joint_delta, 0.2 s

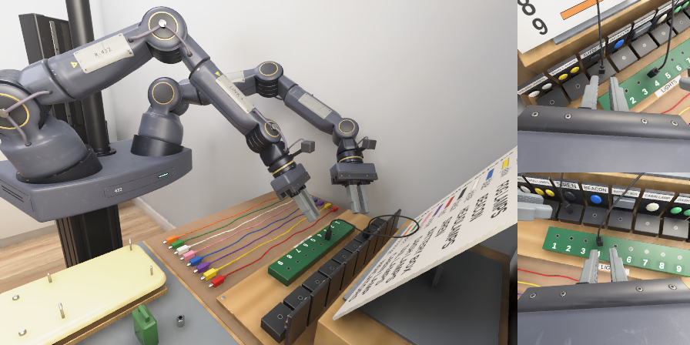R joints -55 79 -34 73 -32 17 73, 616 130 86, 66 1 -75, 2 -100 0, 16. L joints 28 66 29 56 -8 41 -71, 709 232 87, 42 -52 -75, -78 -62 0, 16. Torso joints 505. Base. Camera 760 -419 382, -45 83 -34, 86 50 7

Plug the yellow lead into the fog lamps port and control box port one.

R590402621531479541349500 L459480460454471599524500 B500500500
